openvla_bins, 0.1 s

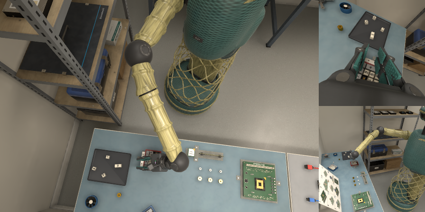R -85 291 971, -74 23 64, -1 -95 33, 28. Base. Camera 1109, 0 -33 -94

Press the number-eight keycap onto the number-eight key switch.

106 130 125 130 128 101 64 128 128 128
